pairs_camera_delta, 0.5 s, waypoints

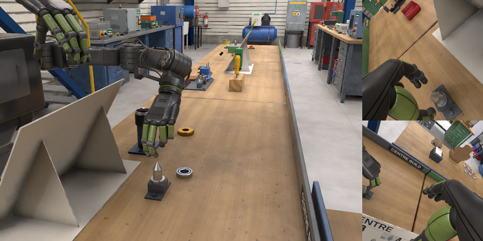R -237 -129 650, 0 94 33, 92 13 -37, 96, tips 15 -12 123, 21 106 124, 4 106 125, -13 107 122, -28 104 102. L -61 69 843, 1 94 33, 35 -32 88, 45, tips 15 -17 124, 24 -77 125, 6 -77 125, -10 -40 66, -22 -39 59. Base. Camera 466, -1 -94 -33

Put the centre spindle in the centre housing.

R: position x=+0 y=+0 z=+0 | L: position x=+2 y=+12 z=-8 rotation rx=+0.0 ry=+3.3 rz=+1.2 grip=+1 thumb thumb_x=+0 thumb_y=+0 thumb_z=+0 index index_x=+0 index_y=+0 index_z=+0 middle middle_x=+0 middle_y=-1 middle_z=+0 ring ring_x=+0 ring_y=+0 ring_z=+0 little little_x=+0 little_y=+0 little_z=+0 | base forward=+0 left=+0 turn_left=+0.0
